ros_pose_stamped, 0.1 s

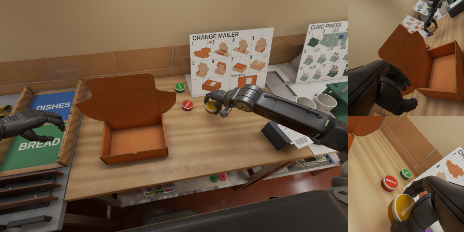R 519 -248 96, 12 4 -99, 93 36 13, 49, tips 12 8 105, 20 69 105, 5 71 105, -8 34 49, -18 33 44. L 402 284 235, 15 -14 -98, -66 73 -21, 24, tips 13 -22 104, 17 -58 105, 4 -58 105, -11 -58 102, -23 -60 92. Base. Head -10 54. Camera 125 -12 624, 58 -10 -81, -17 -98 0
right_pose: {position: {x: 0.5192, y: -0.2480, z: 0.0962}, orientation: {x: 0.564, y: 0.823, z: 0.051, w: 0.037}}
right_gripper: {position: 0.0494}
right_thumb: {thumb_x: 0.0124, thumb_y: 0.0079, thumb_z: 0.1046}
right_index: {index_x: 0.0203, index_y: 0.0686, index_z: 0.1052}
right_middle: {middle_x: 0.0050, middle_y: 0.0712, middle_z: 0.1049}
right_ring: {ring_x: -0.0079, ring_y: 0.0337, ring_z: 0.0487}
right_little: {little_x: -0.0175, little_y: 0.0327, little_z: 0.0439}
left_pose: {position: {x: 0.4017, y: 0.2836, z: 0.2345}, orientation: {x: -0.358, y: 0.928, z: -0.095, w: 0.044}}
left_gripper: {position: 0.0237}
left_thumb: {thumb_x: 0.0129, thumb_y: -0.0215, thumb_z: 0.1040}
left_index: {index_x: 0.0173, index_y: -0.0578, index_z: 0.1050}
left_middle: {middle_x: 0.0036, middle_y: -0.0577, middle_z: 0.1054}
left_ring: {ring_x: -0.0107, ring_y: -0.0580, ring_z: 0.1023}
left_little: {little_x: -0.0232, little_y: -0.0600, little_z: 0.0921}
base: {forward: 0.0000, left: 0.0000, turn_left: 0.000}
head: {pan: -0.174, tilt: 0.943}

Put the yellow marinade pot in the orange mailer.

right_pose: {position: {x: 0.5184, y: -0.2477, z: 0.1027}, orientation: {x: 0.564, y: 0.824, z: 0.051, w: 0.036}}
right_gripper: {position: 0.0347}
right_thumb: {thumb_x: 0.0135, thumb_y: 0.0317, thumb_z: 0.1005}
right_index: {index_x: 0.0189, index_y: 0.0561, index_z: 0.1032}
right_middle: {middle_x: 0.0049, middle_y: 0.0596, middle_z: 0.1029}
right_ring: {ring_x: -0.0079, ring_y: 0.0342, ring_z: 0.0483}
right_little: {little_x: -0.0175, little_y: 0.0337, little_z: 0.0432}
left_pose: {position: {x: 0.4020, y: 0.2835, z: 0.2345}, orientation: {x: -0.358, y: 0.928, z: -0.094, w: 0.043}}
left_thumb: {thumb_x: 0.0130, thumb_y: -0.0213, thumb_z: 0.1041}
left_little: {little_x: -0.0232, little_y: -0.0602, little_z: 0.0921}
base: {forward: -0.0001, left: 0.0001, turn_left: 0.000}
